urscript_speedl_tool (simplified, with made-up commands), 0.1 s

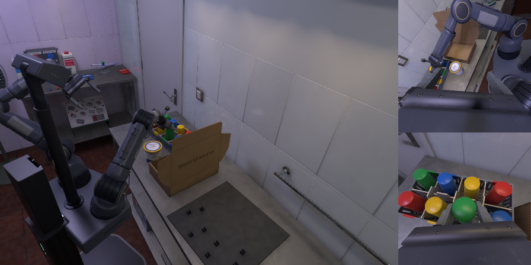R -145 942 1416, 36 73 58, 85 0 -52, 54. L -524 612 1148, 74 66 -16, -52 40 -76, 110. Base. Camera 1982, 3 57 82, 100 -6 0

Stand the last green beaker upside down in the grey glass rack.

right: speedl(in_tool([-0.092, -0.003, 0.085, 0.00, 0.00, 0.00]), a=5)
right: rq_move(137)
left: speedl(in_tool([0.000, 0.000, 0.000, 0.00, 0.00, 0.00]), a=5)
left: rq_move(0)
set_base([0.000, 0.000, 0.00])
